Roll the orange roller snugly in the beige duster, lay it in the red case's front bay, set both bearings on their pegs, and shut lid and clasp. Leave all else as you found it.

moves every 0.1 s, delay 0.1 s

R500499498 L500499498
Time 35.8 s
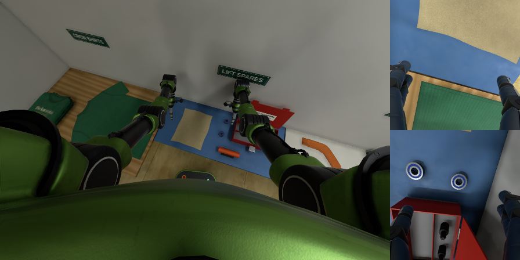C567 R568710372500600500510500599126t500425646i512574647m488574647e562624309 L458710384500600500490500401126t500575645i512426647m488426647e452624320

R500496498e500494504 L500496498e500494504
R500491498e500488504 L500491498e500488504
R500485498e500483504 L500485498e500483504
R499485498e500482504 L500485498e500482504
Re500486504 Le500486504
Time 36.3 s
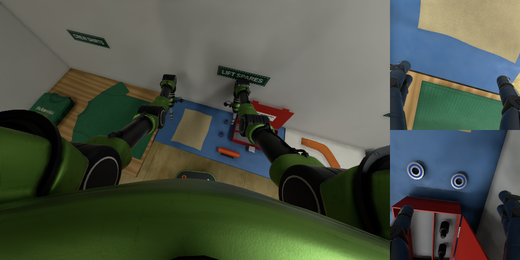C567 R569710372500600500510500599126t500425646i512574647m488574647e562624309 L459710383500600500490500401126t500575645i512426647m488426647e452624320

hold
hold
hold
R500503498505501499500t500506500i500494500m500494500
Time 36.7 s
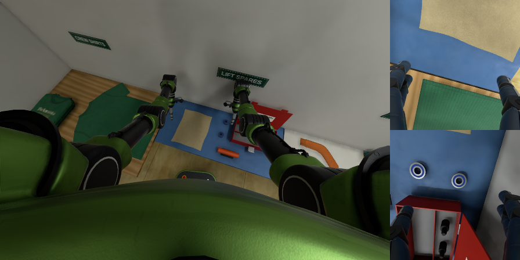C567 R568710372500600500510500599126t500425646i512574647m488574647e562624309 L459710384500600500490500401126t500575645i512426647m488426647e452624320

R500508496510502499500t500512500i500488500m500488500
R500515482514503499500t500511500i500489500m500489500
R499518467516505499500t500511499i500490499m500490499
R497519451514506498500t500511500i500489500m500489500
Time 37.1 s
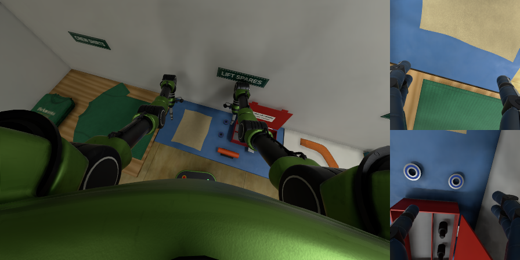C567 R568713370501599510512490599108t500437646i512562647m488562647e561635295 L459710383500600500490500401126t500575645i512426647m488426647e452624320

R496518442511507499500t500511500i500489500m500489500
R495517438507506499500t500504500i500497500m500497500
R495517436504506500500t500514500i500489500m500489500
R495516436502505500500t500502500i500499500m500499500
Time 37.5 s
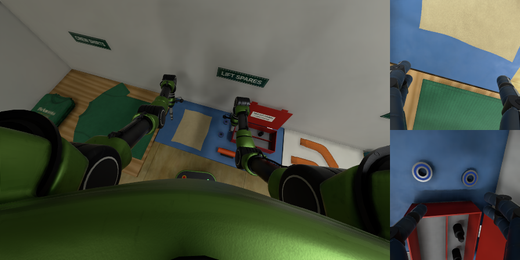C567 R567719355503598522519478596087t500447646i512552647m488552647e559645275 L459710384500600500490500401126t500575645i512426647m488426647e452623321

R495515436500505500500t500514499i500489500m500489500
R494514436498505500500t500496500i500501500m500501500
R494513436496505501500
R494513437495505501500t500493500
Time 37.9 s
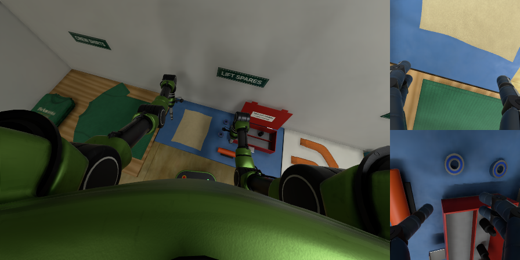C567 R565725332505597522525478594074t500455646i512545647m488545647e556651249 L459710384500600500490500401126t500575645i512426647m488426647e452623321

R495512440495504501500
R495511449497504500500
R496509460i500501500m500501500
R498506475
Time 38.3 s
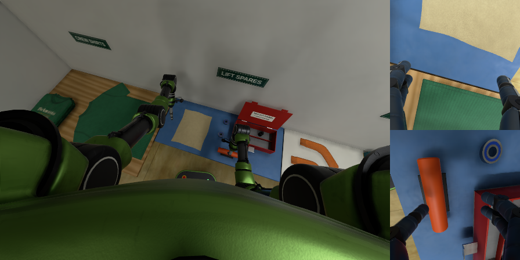C567 R564729313505598517530482594081t500450646i512548647m488548647e554650235 L459710384500600500490500401126t500575645i512426647m488426647e452623321

R499503487
hold
hold
hold
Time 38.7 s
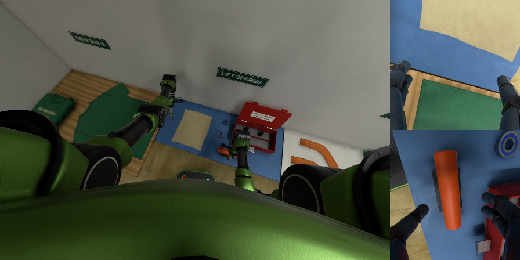C567 R563730309505598517530482594081t500450646i512548647m488548647e554650233 L459710384500600500490500401126t500575645i512426647m488426647e452623321

hold
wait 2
R500499498
hold
hold
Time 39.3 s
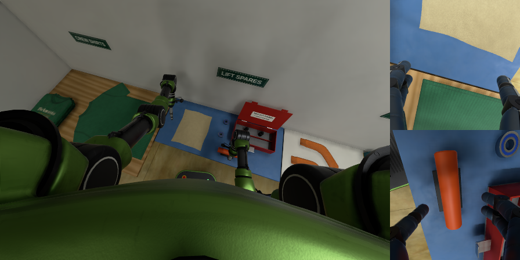C567 R563730308505598517530482594081t500450646i512548647m488548647e554650232 L459710384500600500490500401126t500575645i512426647m488426647e452623321

hold
R500506499496500501500t500504500i500497500m500497500
R500514499492500503500t500511500i500489500m500489500
R501522500490500503500t500511500i500489500m500489500
R501526500490500503500t500501500i500500499m500500499
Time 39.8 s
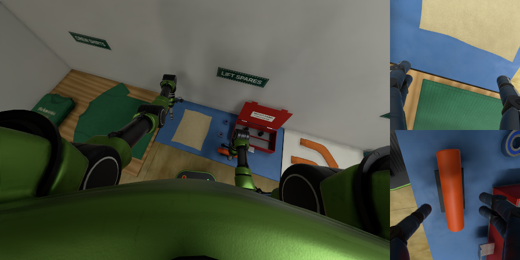C567 R563733308504599512531488594068t500457646i512542647m488542647e554650235 L459710384500600500490500401126t500575645i512426647m488426647e452623321

R501527500491500503500t500509499i500493499m500493499
R500525499492500503500t500504500i500496500m500496500
R500517499t500510499i500492500m500492500
Rt500521495i500483497m500483497
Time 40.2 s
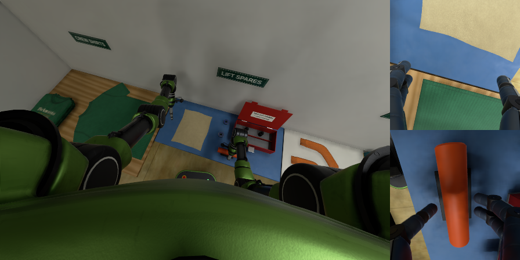C567 R563742308500600501531499595053t500465645i512535647m488535647e556651246 L459710384500600500490500401126t500575645i512426647m488426647e452623321

Rt500499500i500499500m500499500
Ri500504501m500504501
Rt500488502i500508501m500508501
Rt500495500i500504500m500504500
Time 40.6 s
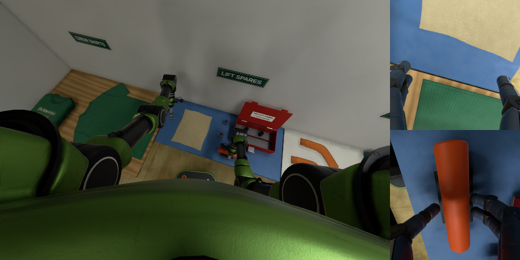C567 R563743308500600500531500595052t500465645i512534647m488534647e556651247 L459710384500600500490500401126t500575645i512426647m488426647e452623321

Rt500499500i500501500m500501500
Rt500507500i500493500m500493500 L500500498502500500500t500494500i500506500m500506500
Rt500512500i500488500m500488500 L501505498506500499500t500488500i500512500m500512500
Rt500512500i500488500m500488500 L503511492510500499500t500488500i500512500m500512500
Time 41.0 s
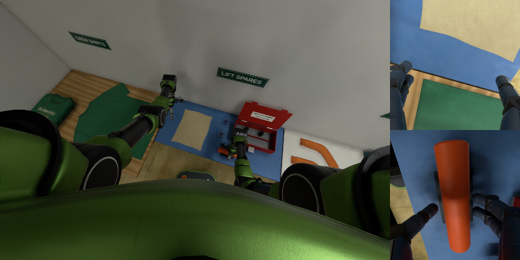C567 R563743308500600500531500595048t500467645i512532647m488532647e556651247 L459710384500600501490501401124t500571646i512430647m488430647e452623320

Rt500504499i500497499m500497499 L505518476514500498500t500489500i500511500m500511500
Rt500512496i500491497m500491497 L507522458515501498500t500489500i500511500m500511500
Rt500523490i500482494m500482494 L507523443512501498500t500489500i500511500m500511500
Rt500527488i500479493m500479493 L506520436509501499500t500489500i500511500m500511500
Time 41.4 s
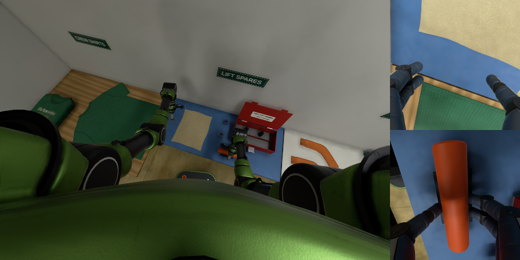C567 R563743308500600500531500595035t500474645i512526646m488526646e556651246 L460716376502599515490515402093t500556646i512445647m488445647e451636305

Rt500527489i500475492m500476492 L505519434t500489500i500511500m500511500
R500496502501500500500 L505518434t500489500i500511500m500511500
R500484508504500499500m500475491 L504517434500500499500t500499500i500501500m500501500
R495473513507500499500i500475491 L504516433t500489498i500508499m500508499
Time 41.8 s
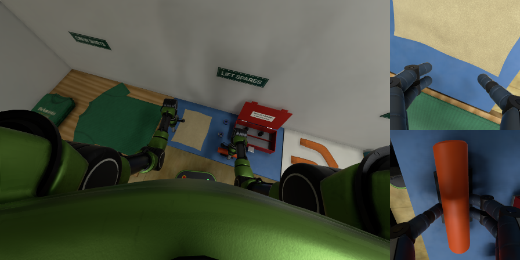C567 R563742309500600501531499595034t500476644i512526646m488526646e556651247 L463723353503598521489521403068t500543646i512458647m488458647e449649274

R480468513509499499500 L503515433498501499500t500496500i500504500m500504500
R463472509508497500500 L502514432497501500500t500489498i500509499m500509499
R448482500504496501500 L502513433496501500500t500501500i500501500m500501500
R440491493500495501500 L501513433495500500500
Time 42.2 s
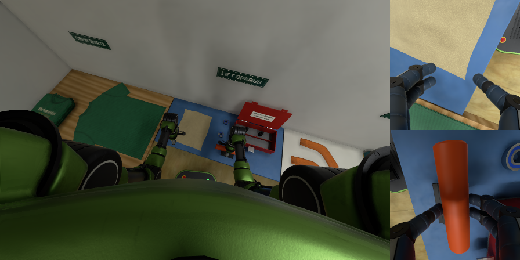C567 R554733313501599510529490595033t500476644i512526646m488526646e555651241 L463728331503598519489519402053t500535645i512465646m488465646e446651255

R437497486497495502500 L501512433494500500500t500504501
R436500484495495502500 L500512433494500501500
R435500482495495501500 L500511433494501501500
R435500482495495500500 L499511433493501501500
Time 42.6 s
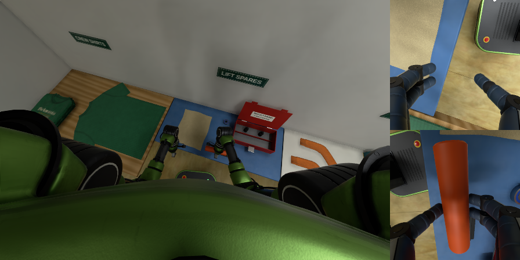C567 R533732309500600506523494597033t500476644i512526646m488526646e556651242 L464733309502599512488512401059t500539645i512463646m488463646e441650240

R434499482495495500500 L499510435494501501500
R435500484496495500500 L499510439495500501500
R436500487497495500500 L500509449497500501500
R440501490498495501500 L500508462
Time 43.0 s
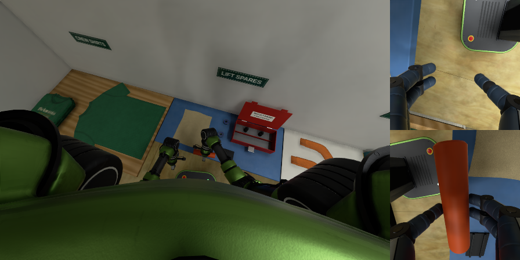C567 R512733304501600501517498598033t500476644i512526646m488526646e554651248 L464736289501600507488507401059t500539646i512463646m488463646e435646229

R449500493499496501500 L500505478
R462500495499497501500 L500502490
R478500497
hold
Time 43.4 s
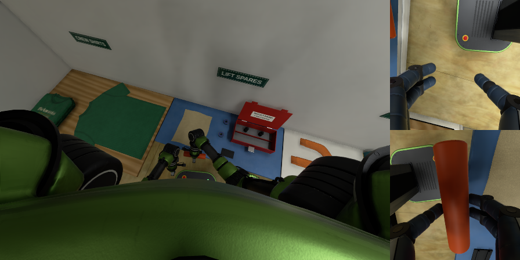C567 R498733301501600500513500599033t500476644i512526646m488526646e549650253 L464737283501600506487506401059t500539646i512463646m488463646e432645226

R497499499
hold
hold
hold
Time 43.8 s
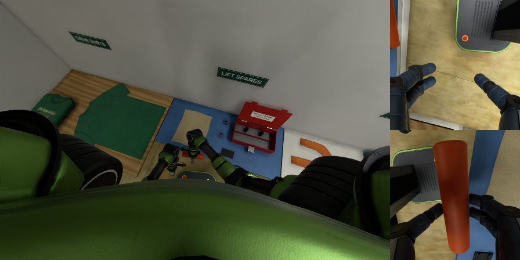C567 R497733301500600500513500599033t500476644i512526646m488526646e548650254 L464737283501600506487506401059t500539646i512463646m488463646e432645226

hold
R501499500 L501499499
hold
R501499500
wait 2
B501501499
B508505495
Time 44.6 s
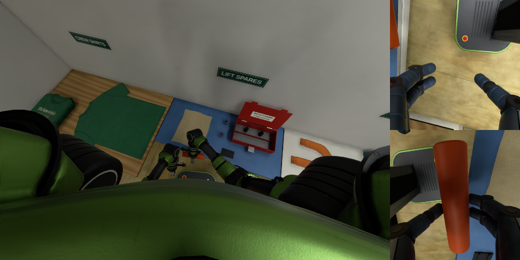C567 R497733302500600500513500599033t500476644i512526646m488526646e548650254 L464737283501600506487506401059t500539646i512463646m488463646e432645226

L500500499 B519512488
B530519480
L498502504499500500500 B540526474
Rt500525490i500474490 B547530469
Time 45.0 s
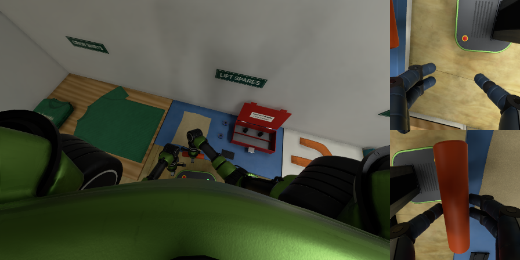C567 R496733303500600501513499599033t500476644i512526646m488526646e547650257 L463737285500600507487507401059t500539646i512463646m488463646e430645229

B552533466
L500500501 B553533465
B552532466
B547529469
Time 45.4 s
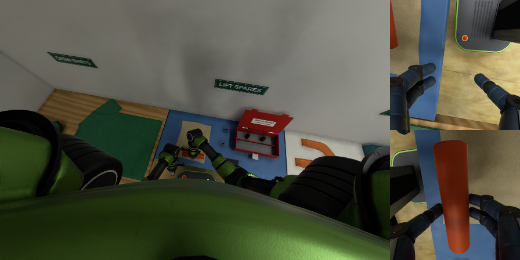C567 R497733301500600500513500599033t500476644i512526646m488526646e549650253 L464737283501600505487505401059t500539646i512463646m488463646e433645226

B540525474
B530519480
B519512487
hold
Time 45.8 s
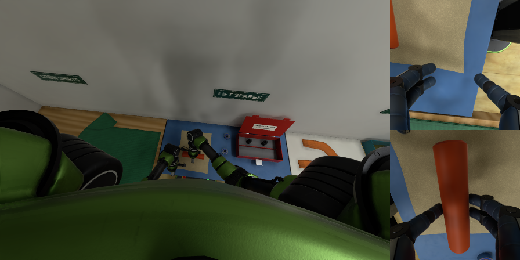C567 R498733300500600500513500599033t500476644i512526646m488526646e549650252 L465737282501600505487505401059t500539646i512463646m488463646e432645225

hold
hold
hold
hold
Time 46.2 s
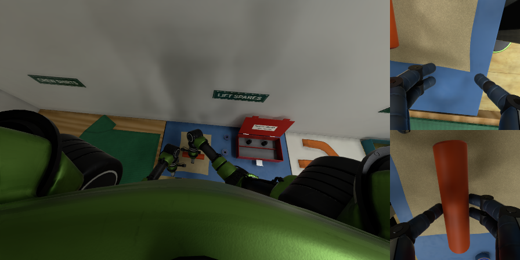C567 R497733301500600500513500599033t500476644i512526646m488526646e549650253 L464737283500600506487506401059t500539646i512463646m488463646e431645226

hold
hold
hold
hold
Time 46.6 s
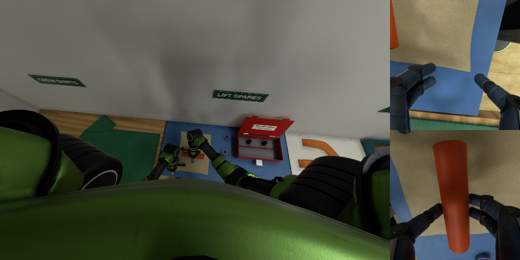C567 R497733301500600500513500599033t500476644i512526646m488526646e549650253 L464737283501600505487505401059t500539646i512463646m488463646e432645226

hold
R502505500
R502512502500501500500
R502519502
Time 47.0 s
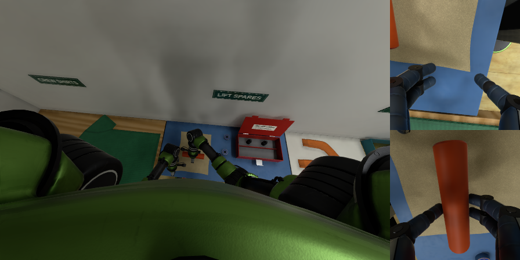C567 R497734302500600500513500599033t500476644i512526646m488526646e548650255 L464737283500600506487506401059t500539646i512463646m488463646e432645227

R501521501t500525491m500475491
R500521500
R500519499
R501513499
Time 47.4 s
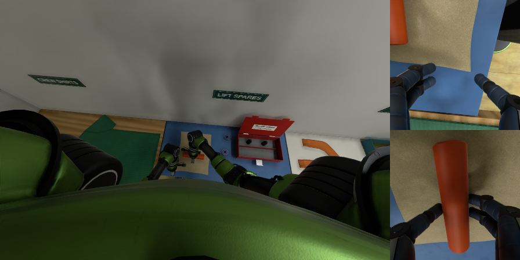C567 R497741302500600500514500599034t500475644i512526646m488525646e546649257 L464737283501600505487505401059t500539646i512463646m488463646e432645226

R501506499
hold
hold
R500500499t500520494i500481494m500482494 Lt500496500i500504500m500504500
Rt500507498i500493498m500494498 Lt500495500i500505500m500505500
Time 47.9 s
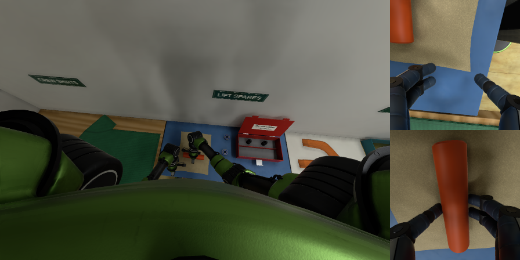C567 R498744302500600500514500599034t500475644i512525646m488525646e546649258 L464737283501600506487506401059t500539646i512463646m488463646e432645227

Rt500499500i500501500m500501500 Lt500495500i500505500m500505500
Rt500498500i500502500m500502500 Lt500495500i500505500m500505500
Rt500498500i500503500m500503500 Lt500495500i500505500m500505500
Rt500497500i500504500m500504500 Lt500496499i500503500m500503500
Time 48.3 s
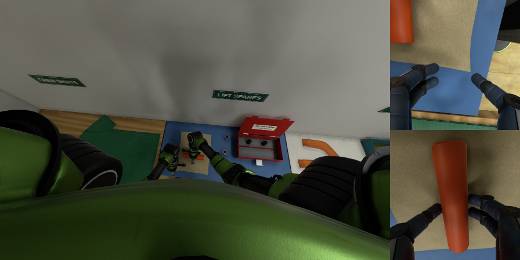C567 R497744302500600500514500599038t500472645i512527646m488527646e546649258 L464737283501600506487506401048t500533646i512468647m488468647e432645227

Rt500495500i500505500m500505500 Lt500486496i500510498m500510498
Lt500496499i500503499m500503499
Lt500502501i500499500m500499500
Rt500498501
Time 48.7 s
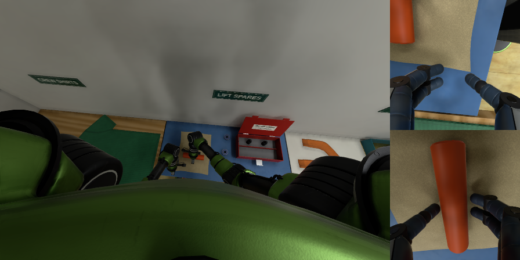C567 R497744302500600500514500599048t500467645i512532646m488532646e546649258 L464737283501600505487506401032t500524644i512475645m488475645e432645226

hold
Li500499501m500499501
R501497500
R501485500
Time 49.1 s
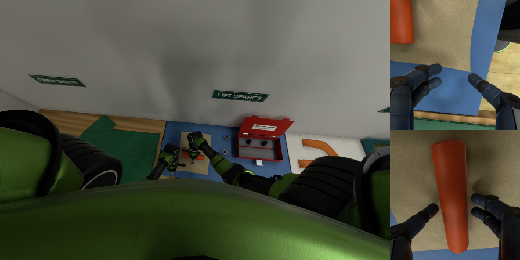C567 R497744302500600500514500599050t500466646i512532646m488532646e546649258 L464737283501600506487506401039t500528645i512472647m488472647e432645227

R502473497 L502500500
R511469486 L509499501497501500500
R522474473 L516499503495502501500
R534487461 L515499503495502501500
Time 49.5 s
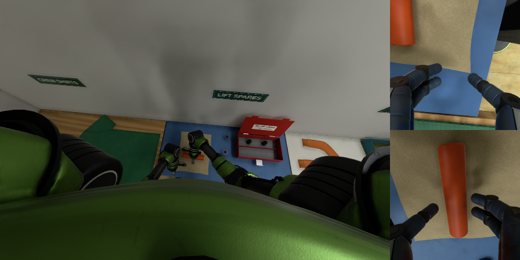C567 R500735299500600500514500599050t500466646i512532646m488532646e551650251 L466737283500600503487503401039t500529645i512472647m488472647e433646229

R540498454
R542506452 L504499500498500500500
R540508453
R534507460500500500500
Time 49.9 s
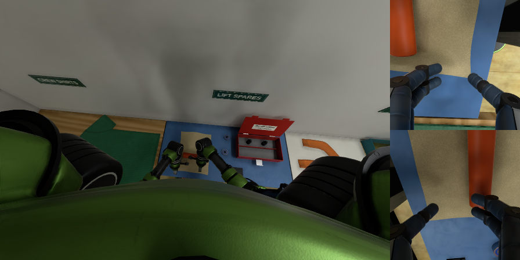C567 R513736284500600500514500599050t500466646i512532646m488532646e562650235 L468737284500600500486500401039t500529645i512472647m488472647e433647232

R526505468
R516503480
R508502490
hold
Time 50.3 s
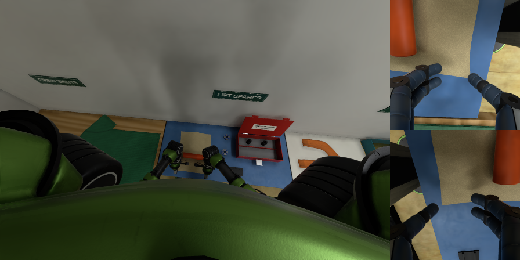C567 R520737277500600500514500599050t500466646i512532646m488532646e567649228 L468737284500600500486500401039t500529645i512472647m488472647e433647233

hold
L500500499
hold
R500505501t500501500 L499505500
R499513503t500509498i500494499m500494499 L498514502
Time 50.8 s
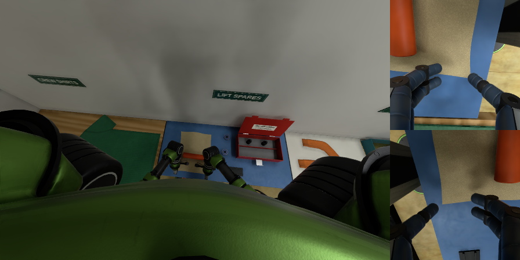C567 R520737276500600500514500599050t500466646i512532646m488532646e567649228 L468737284500600500486500401039t500529645i512472647m488472647e433647232

R499519505t500503500i500497501m500497501 L498520503
R499519504t500507499i500494500m500494500 L499519503
R500517503t500518495i500486497m500486497 L499516502
R500515501t500504499i500497499m500497499 L500514501
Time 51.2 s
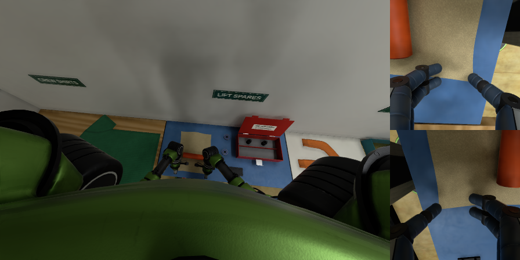C567 R520742278500600500514500599040t500471645i512529646m488528646e565649230 L468742285500600500486500401039t500529645i512472647m488472647e435648234

R500511500t500494502i500504501m500504501 L500511499
R500506500i500507502m500507502 L500507499
hold
hold
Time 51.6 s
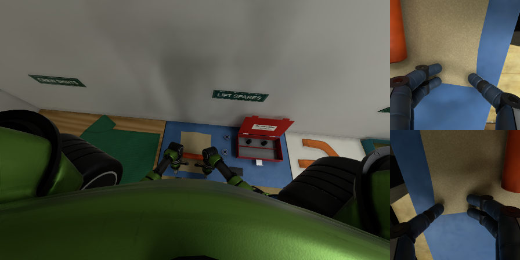C567 R520746278500600500514500599037t500473645i512527646m488527646e564650232 L468746285500600500486500401039t500529645i512472647m488472647e436648236

hold
Rt500498500
R500501499m500502500
Rt500498500 L500500499t500501500
Rt500498500
Rt500499500 Li500499500
R500501500t500500501m500502501 L500501499m500499500
Rt500501500
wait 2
Rt500505500i500495500m500496500 Lt500496500i500505500m500505500
hold
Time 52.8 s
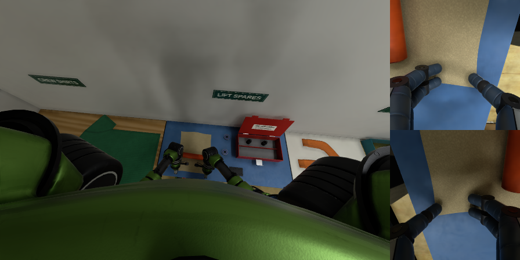C567 R520746278500600500514500599040t500471645i512528646m488528646e564650232 L468746285500600500486500401040t500529645i512472647m488472646e436648236

Rt500505500m500495500 Lt500496500i500505500
Rt500505500i500495500m500496500 Lt500496500i500505500m500504500
Rt500505500m500496500 Lt500496500i500505500m500504500
Rt500505500i500495500m500496500 L499500499t500496500i500505500m500504500
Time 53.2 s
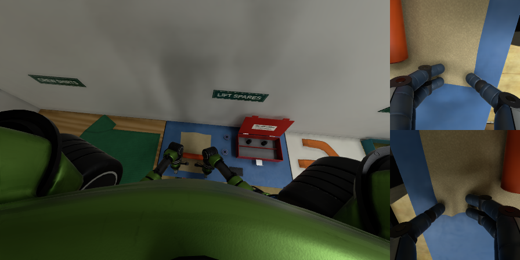C567 R520746278500600500514500599028t500478645i512523646m488522646e564650232 L468746285500600500486500401029t500524645i512477646m488477646e435648236

Rt500505500i500495500m500496500 Lt500496500i500505500m500504500
Rt500505500i500495500m500496500 Lt500496500i500505500m500504500
Rt500505500i500495500m500496500 L500501499t500496500i500505500m500504500
Rt500505500i500495500m500496500 Lt500496500i500505500m500504500
